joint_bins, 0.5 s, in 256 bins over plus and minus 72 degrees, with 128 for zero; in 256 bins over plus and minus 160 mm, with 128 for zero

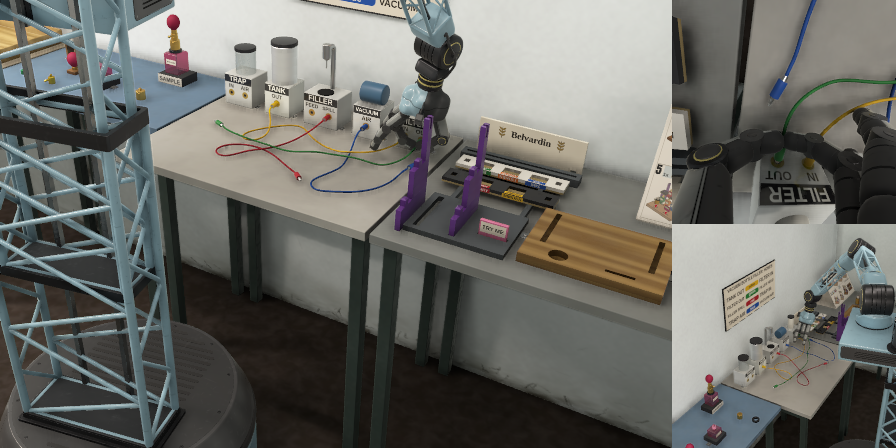R joints 76 80 34 81 -44 34 -120, 525 -551 34, 15 14 -98, -2 99 14, 0, tips 0 -12 159, 30 95 177, 0 8 162, -30 94 177. Torso joints 729. Camera -1152 -865 830, 82 25 -52, 31 -95 3

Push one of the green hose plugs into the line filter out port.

126 129 129 125 129 130 128 0 128 128 128 128 128 128 128 128 128 128 128 128 128
